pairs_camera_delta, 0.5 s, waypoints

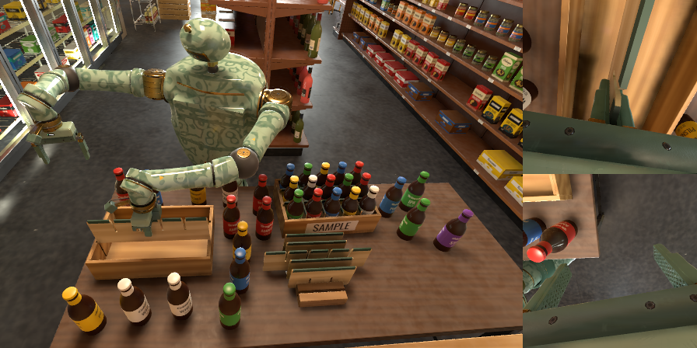R -647 -55 949, -5 75 66, -96 14 -23, 110. L -354 181 897, -14 74 65, -7 -67 74, 4. Base. Camera 898, 6 -75 -66

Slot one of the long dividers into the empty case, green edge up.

R: position x=+0 y=+0 z=+0 | L: position x=+0 y=+6 z=+6 rotation rx=+0.1 ry=-0.4 rz=+0.5 grip=-3 | base forward=+0 left=+0 turn_left=+0.0
